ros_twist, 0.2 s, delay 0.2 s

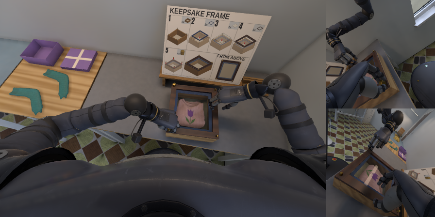R 361 -257 919, 1 5 -100, 13 99 5, 37, tips 15 21 124, 24 73 125, 7 72 125, -10 40 66, -21 39 60. L 263 -24 899, 0 -5 -100, 14 99 -5, 7, tips 15 -36 124, 24 -57 125, 5 -59 125, -10 -43 56, -22 -42 50. Base. Head 0 66. Camera 110 0 1467, 41 0 -91, 0 -100 0

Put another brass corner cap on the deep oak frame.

right_twist: {linear: {x: 0.000, y: 0.000, z: 0.000}, angular: {x: 0.00, y: 0.00, z: 0.00}}
right_gripper: {position: 0.037}
right_thumb: {thumb_x: 0.000, thumb_y: 0.000, thumb_z: 0.000}
right_index: {index_x: 0.000, index_y: 0.000, index_z: 0.000}
right_middle: {middle_x: 0.000, middle_y: 0.000, middle_z: 0.000}
right_ring: {ring_x: 0.000, ring_y: 0.000, ring_z: 0.000}
right_little: {little_x: 0.000, little_y: 0.000, little_z: 0.000}
left_twist: {linear: {x: 0.000, y: 0.000, z: -0.009}, angular: {x: 0.00, y: 0.00, z: 0.00}}
left_gripper: {position: 0.000}
left_thumb: {thumb_x: 0.000, thumb_y: 0.000, thumb_z: 0.000}
left_index: {index_x: 0.000, index_y: 0.000, index_z: 0.000}
left_middle: {middle_x: 0.000, middle_y: 0.000, middle_z: 0.000}
left_ring: {ring_x: 0.000, ring_y: 0.000, ring_z: 0.000}
left_little: {little_x: 0.000, little_y: 0.000, little_z: 0.000}
cmd_vel: {linear: {x: 0.000, y: 0.000}, angular: {z: 0.00}}
head: {pan: 0.00, tilt: 0.00}
